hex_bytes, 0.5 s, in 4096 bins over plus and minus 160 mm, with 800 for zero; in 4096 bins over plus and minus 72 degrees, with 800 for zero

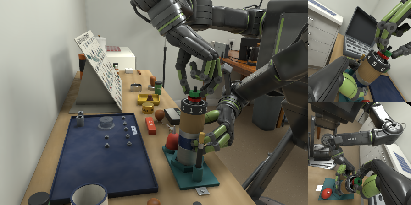R 95 153 502, -1 100 1, 98 1 -19, 19, tips 15 30 124, 23 63 124, 6 65 125, -10 40 64, -21 39 57. L 97 275 501, -89 37 -26, -29 -1 96, 47, tips 15 -16 124, 24 -78 126, 6 -78 125, -10 -43 56, -22 -42 50. Base. Camera 350, 1 35 94, 100 -3 0

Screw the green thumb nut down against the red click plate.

8058048128047FECCEF3F8007FC8048008008007F97F77FA8017FE7C57FB8087DF800805802800800800A8F800800800800800800800800800800800800800800800800800800
